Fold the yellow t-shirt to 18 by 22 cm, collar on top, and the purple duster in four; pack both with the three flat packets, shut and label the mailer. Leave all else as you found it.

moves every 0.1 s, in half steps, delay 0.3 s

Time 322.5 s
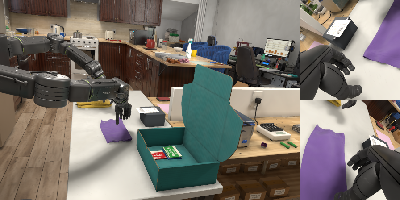C518 R475608494498600498515502599058t512504605i518574606m503575605r489575602l477575592e433552411 L449608555498600500401498511030t512482604i518439606m503440606r489439602l477437592e362537588

R496498497500498500500
hold
hold
hold
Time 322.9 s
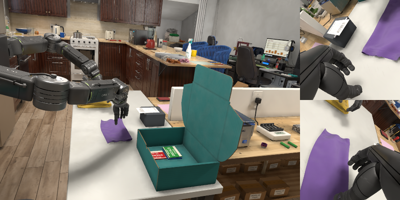C518 R473608495500600500506500600060t512503605i518576606m503575605r489576602l477578591e433554410 L445608557500600500401500514030t512482604i518439606m503440606r489439602l477437592e357537590

hold
hold
R500500500 L500500498
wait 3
R498498498
hold
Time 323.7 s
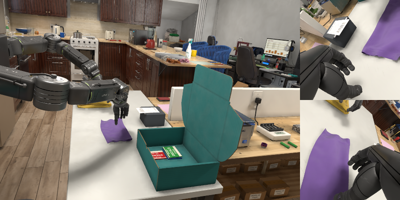C518 R473608495500600500505500600060t512503605i518576606m503575605r489576602l477578591e433554410 L445608557500600500401500514030t512482604i518439606m503440606r489439602l477437592e358538590

hold
R494502509500494500500
R488508520500488500500i500501500
R481516535502480500500i500499500
R478522543502474500500i500501500l500499500
R477528547502470500500t500505500i500498500m500498500e497518560
R477534547502468500500t500501500i500499500m501500500r500499500e494520566
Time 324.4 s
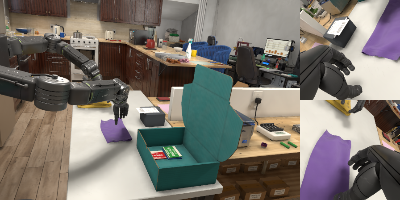C518 R472609497500600500501500600060t512503605i518576606m503575605r489576602l477578591e433554412 L445608557500600500401500514030t512482604i518439606m503440606r489439602l477437592e358538590

R478538541500466498500t500506500i500497500m500498500e491526568
R481540535502468498500t500498500i500500499m500501500l500499501e488532565
R485542528502470500500t500498500i500501500
R488544520502472500500i500501500m500501500
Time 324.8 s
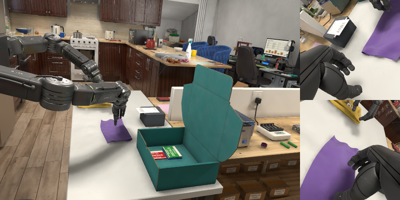C518 R469614505499600501482499598056t513506605i518574606m503574605r489575602l477577591e433559423 L445608557500600500401500514030t512482604i518439606m503440606r489439602l477437592e358537590

R491548517l500501500
R494550511500490498500
R495542507
R496530501
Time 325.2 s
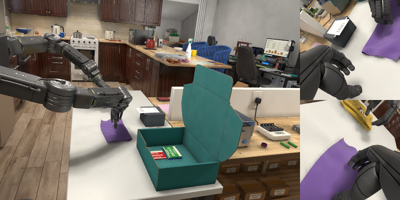C518 R467621509499600501468498595058t512504605i518575605m503575605r489575602l477576591e431562431 L445608557500600500401500514030t512482604i518439606m503440606r489439602l477437592e358537590

R496518497
hold
R498506498
R498506498
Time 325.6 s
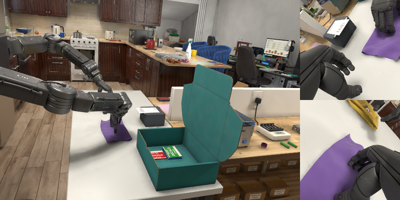C518 R466627511499600501465499594059t512504605i518575605m503575605r489575602l477576591e429566436 L445608557500600500401500514030t512482604i518439606m503440606r489439602l477437592e358537590

hold
Rt501501500
Rt501503500i500499500m500499500r500496500l500496501
Rt501512500i500494500m500497500r500494500l500494500
Rt501520499i500490500m500494500l500495500
Rt501524498i500488500m500493500r500496500l500497499
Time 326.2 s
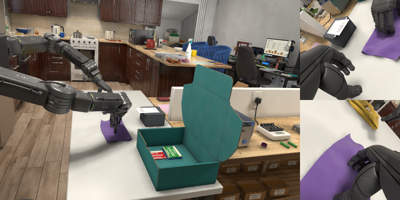C518 R466628511500600501465499594059t512503605i518574605m503575605r489575602l477576591e428567437 L445608557500600500401500514030t512482604i518439606m504440606r489439602l477437592e358537590

Rt502521497i500489499m500492499r500495500l499497500
Rt501511498i500491499m500492499r500491500l500492500
Rt500502499i500494499m500495500r500494500l500494500
Rt499493501i500501500m500500501r500499500l500499500
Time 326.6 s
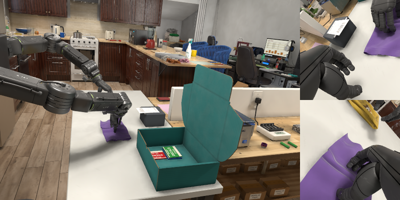C518 R466628511500600501465499594034t513521604i518565605m503569605r489569602l477569592e428567437 L445608557500600500401500514030t512482604i518439606m503440606r489439602l477437592e358537590

Rt499485502i500507501m500505501r500506500l500506500
Rt499484502i500509501m500506501r500507500
Rt500484502i500509501m500506501l500505500
Rt500486501i500507500m500505500l500503500
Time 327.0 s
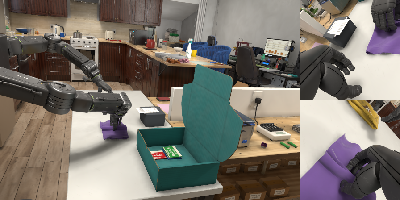C518 R466628511500600502465498594023t513526602i518560604m503563604r489562602l477563592e428567437 L445608557500600500401500514030t512482604i518439606m503440606r489439602l477437592e358537590

Rt500488501i500505500r500501500
Rm500503500
Rt500503500i500499500m500500501r500497500l500496500
Rt501515499i500493500m500496500r500496500l500495500
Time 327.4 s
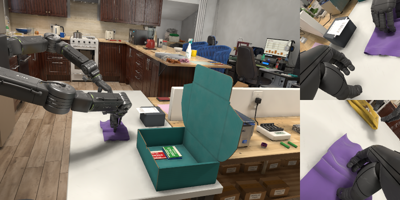C518 R466627511500600501465499594045t512512604i518569605m503569605r489569602l477571592e428567437 L445608557500600500401500514030t512482604i518439606m503440606r489439602l477437592e358537590

Rt502524496i500489499m500494499
Rt502525495i500489499m500493499
Rt502520495i500490498m500493499r500496500l500497500
Rt500506499i500493499m500495500r500494500l500495500
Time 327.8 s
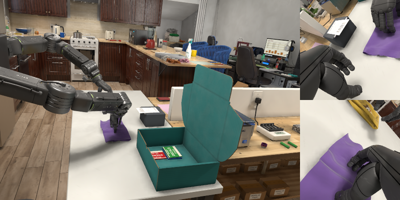C518 R466627511500600501465499594049t512509605i518570605m503571605r489567602l477568592e428566437 L445608557500600500401500514030t512482604i518439606m504440606r489439602l477437592e358537590

Rt499498501i500496500m500496500r500493500l500494500
Rt499494503i500499501m500498501l500495500
Rt499492503i500502501m500500501r500499500l500499500
Rt499489503i500504501m500502501r500503500l500503500
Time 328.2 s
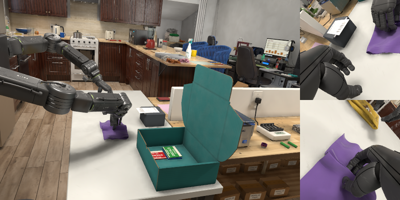C518 R466628511500600502465498594014t514534600i518558604m503562604r489563602l477564592e428567437 L445608557500600500401500514030t512482604i518439606m503440606r489439602l477437592e358537590

Rt500487502i500506501m500503501r500506500l500506500
Rt500486502i500506501m500503501
Rt500487501i500505501m500503501
Rt500488501i500504501
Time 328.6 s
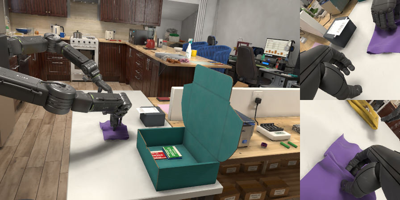C518 R466628511500600502465498594020t513527603i518558604m503561604r489559602l477561592e428567437 L445608557500600500401500514030t512482604i518439606m503440606r489439602l477437592e358537590

Rt500489500i500503500
Rt500493501i500501500m500500501r500498500l500498500
Rt500505500i500497500m500499500r500494500l500496500
Rt501515498i500493499m500497499l500494500
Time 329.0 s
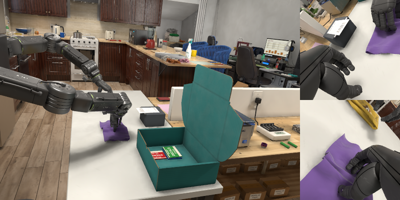C518 R466627511500600501465499594035t513516604i518564606m503563605r489564602l477566592e428567437 L445608557500600500401500514030t512482604i518439606m503440606r489439602l477437592e358537590

Rt502523495i500489498m500495498
Rt502522495i500490498m500495499r500498500
Rt501515496i500492498m500495499r500497500l500497500
Rt500504500i500496500r500496500l500496500
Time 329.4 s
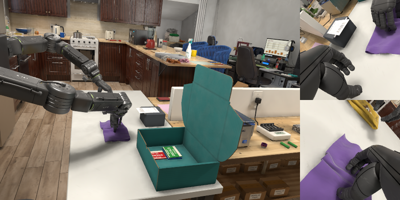C518 R466627511500600501465499594033t512516604i518561605m503563605r489560602l476562592e428567437 L445608557500600500401500514030t512482604i518439606m503440606r489439602l477437592e358537590

Rt500499501m500497500r500496500l500496500
Rt499496502i500499501m500498501r500496500l501496500
Rt500498501i500498500r500497500l501497500
Rt500497501i500499500r500497500l500497500
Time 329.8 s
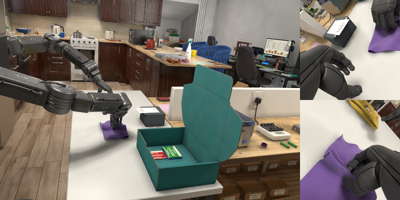C518 R466628511500600501465498594007t514535600i518553603m503557603r489556602l476558592e428567437 L445608557500600500401500514030t512482604i518439606m503440606r489439602l477437592e358537590

Rt500504499i500496499m500498500r500497500
Rm500498500l500498500
Rt501510497i500494499m500496500
Rt501511496i500493498m500496499
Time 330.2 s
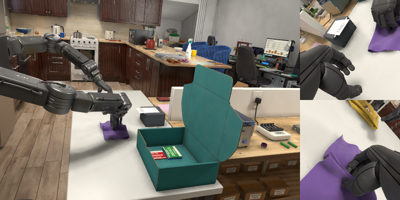C518 R466628511500600502465498594008t514533602i517552604m503554604r489552603l477553592e428567437 L445608557500600500401500514030t512482604i518439606m503440606r489439602l477437592e358537590

Ri500492498r500498500l500499500
Rt501510496m500497499l500498500
Rt501511496i499491498r500497499
Rm500497500
Rm500496499l500499500
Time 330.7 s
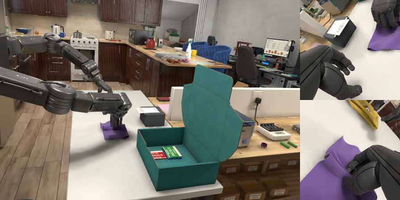C518 R466628511500600502465498594002t514535602i518550604m503551604r489549603l477550592e428567437 L445608557500600500401500514030t512482604i518439606m503440606r489439602l477437592e358537590

Rt501512495i500490497r500497500l500498500
Rt501513495m501496499
hold
Rl500499500
Rt501514494m500495499r501498499l500499500
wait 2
Ri499489496r500497500l500499500
R499502496
R499498496
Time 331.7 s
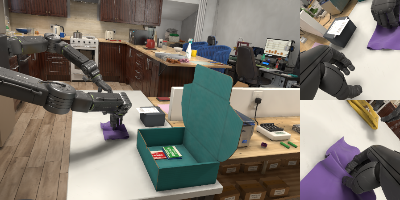C518 R466628511500600502465498594002t514535603i518550605m504549605r489547603l476547592e428567437 L445608557500600500401500514030t512482604i518439606m503440606r489439602l477437592e358537590

R499492496r500498499
R499484496
R497476495t501515493
R496470497
R496466497
R496464497m500495498
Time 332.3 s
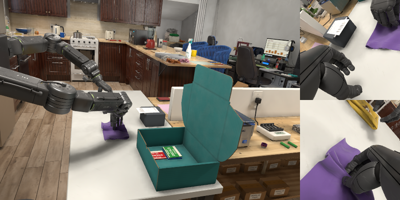C518 R467626511500600501465499594002t514535603i518549605m504549605r489546603l476546592e429566436 L445608557500600500401500514030t512482604i518439606m503440606r489439602l477437592e358537590

R498462498
R498462498
R498466498e506478499
R497470495
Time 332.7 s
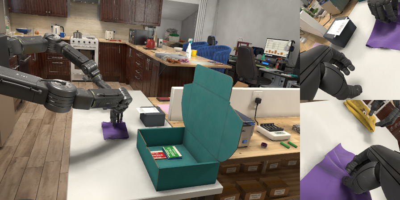C518 R466621511500600501465499594002t514535603i518550605m503549605r489546603l476546592e430564434 L445608557500600500401500514030t512482604i518439606m503440606r489439602l477437592e358537590

R499476496
hold
R498492498
hold
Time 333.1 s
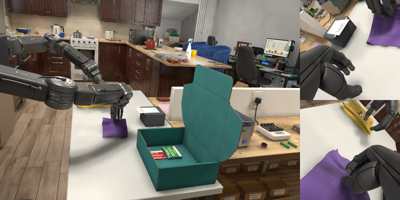C518 R466616511500600501465499594002t514535603i518550605m503548605r489546603l476546592e431561433 L445608557500600500401500514030t512482604i518439606m503440606r489439602l477437592e358537590

hold
hold
R496490497
R496480497
R498464498
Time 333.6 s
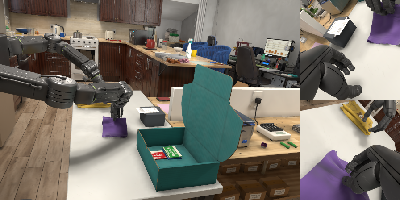C518 R467615511500600501465499594002t514535603i518550605m503548605r489546603l476546592e431560432 L445608557500600500401500514030t512482604i518439606m503440606r489439602l477437592e358537590

R498454498
R498448498
R498444498
R498442498
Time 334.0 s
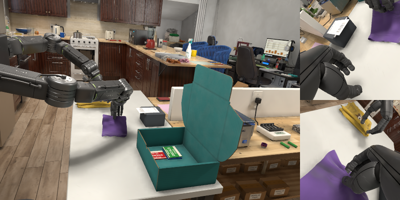C518 R466611511500600501465499594002t514535603i518550605m503548605r489546603l476546592e432558431 L445608557500600500401500514030t512482604i518439606m503440606r489439602l477437592e358537590

R496446497
R496454497
R496466497
hold
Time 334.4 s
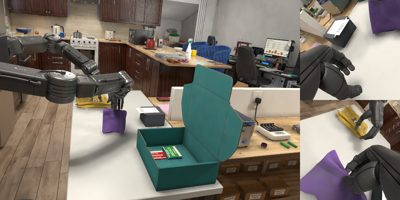C518 R467602511500600501465499594002t514535603i518550605m503548605r489546603l476546592e433555430 L445608557500600500401500514030t512482604i518439606m503440606r489439602l477437592e358537590

hold
hold
hold
R498498498
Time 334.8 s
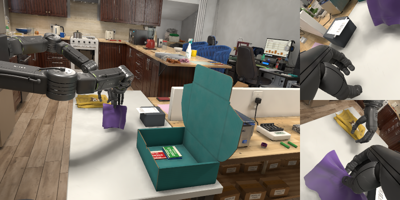C518 R466597511500600501465499594002t514535603i518550605m503548605r489546603l476546592e433552430 L445608557500600500401500514030t512482604i518439606m503440606r489439602l477437592e358537590

hold
hold
hold
hold
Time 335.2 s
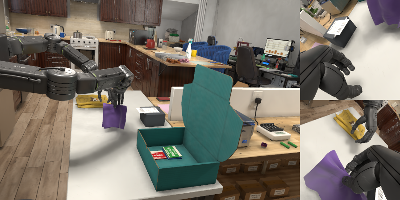C518 R466597511500600501465499594002t514535603i518550605m503548605r489546603l476546592e433552430 L445608557500600500401500514030t512482604i518439606m503440606r489439602l477437592e358537590

hold
hold
hold
hold
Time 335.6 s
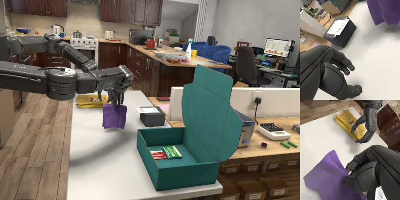C518 R466597511500600501465499594002t514535603i518550605m503548605r489546603l476546592e433552430 L445608557500600500401500514030t512482604i518439606m503440606r489439602l477437592e358537590

hold
hold
hold
hold
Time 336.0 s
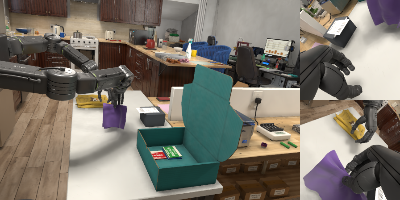C518 R466597511500600501465499594002t514535603i518550605m503548605r489546603l476546592e433552430 L445608557500600500401500514030t512482604i518439606m503440606r489439602l477437592e358537590

hold
hold
hold
hold
R498490491 L493490497
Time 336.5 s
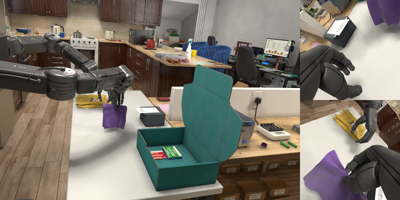C518 R466597511500600501465499594002t514535603i518550605m503548605r489546603l476546592e433552430 L445608557500600500401500514030t512482604i518439606m503440606r489439602l477437592e358537590

R499482486 L485482493500502500500
R501468476500502500500e505480483 L473470491500504500500
R500460467 L466460487
R499454463498504500500 L462454487500506500500
R501450462 L460452484
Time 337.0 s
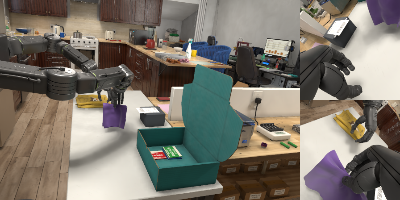C518 R467596510500600501465499594002t514535603i518550605m503548605r489546603l476546592e433551429 L444607557500600500401500514030t512482604i518439606m503440606r489439602l477437592e357537590

R501450462498504500500 L458452486500506500500
R501450462 L458452484500506500500
R501450462500504500500 L458452486500506500500
R501450462 L458452486
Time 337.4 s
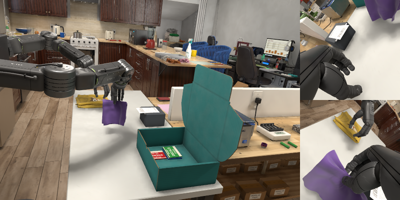C518 R467588504500600500467500594002t514535603i518550605m503548605r489546603l476546592e434546422 L438599555500600500401500517030t512482604i518439606m503440606r489439602l477437592e350534593

R501450462500504500500 L458452484500506502500
R501452462e499472473 L460454484e482494501
R502460468e498472479 L468462488500504502500e475488503
R500470478500502500500e498476487 L475472491500504500500e484488501
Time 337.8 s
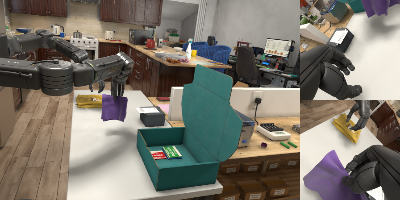C518 R468580498500600500469500595002t514535603i518550605m503548605r489546603l476546592e434543416 L431591553501600500402501520030t512482604i518439606m503440606r489439602l477437592e343533594

R499484486e501486496 L485484495
hold
hold
R498498498
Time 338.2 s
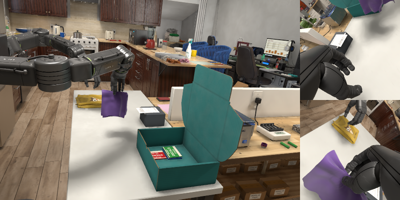C518 R468574494500600500470500595002t514535603i518550605m503548605r489546603l476546592e434539412 L426586551500600500402500522030t512482604i518439606m503440606r489439602l477437592e339531595

hold
hold
hold
B502498500
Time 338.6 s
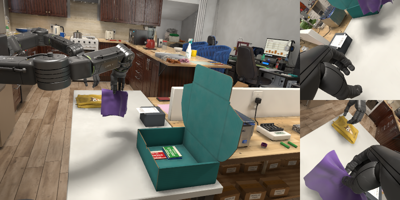C518 R468574493500600500471500596002t514535603i518550605m503548605r489546603l476546592e434538412 L426585551500600500403500523030t512482604i518439606m503440606r489439602l477437592e339531595

B509493500
B518485500
B527477501
B535470501
